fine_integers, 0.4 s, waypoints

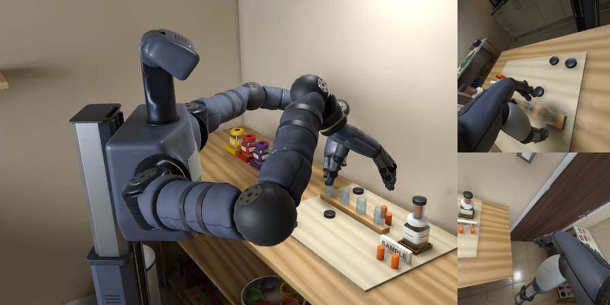R 487 -149 389, 0 0 -100, 100 0 0, 96, tips 15 -12 123, 21 106 124, 4 106 125, -13 107 122, -28 104 102. L 497 465 115, -1 0 -100, 18 98 0, 64, tips 15 -7 125, 24 -86 125, 6 -86 125, -10 -40 66, -21 -39 59. Base. Camera 323 -1098 857, -10 92 -39, 99 9 -5
48709,-14850,38885,-22212,-22207,11,9600,1495,-1204,12306,2111,10564,12424,395,10632,12533,-1254,10668,12163,-2814,10436,10223,49678,46505,11538,-2884,-31220,-24,6403,1543,-728,12457,2382,-8628,12511,642,-8633,12532,-973,-4031,6596,-2101,-3868,5918,0,0,0

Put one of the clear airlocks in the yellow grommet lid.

48642,-14863,38919,-22215,-22207,2,9600,1492,-1200,12307,2113,10562,12425,393,10631,12533,-1256,10666,12164,-2816,10434,10224,49601,46498,11318,-2899,-31266,-17,6421,1574,-683,12457,2387,-8633,12509,647,-8652,12534,-976,-4036,6614,-2067,-3871,5917,1,3,-2
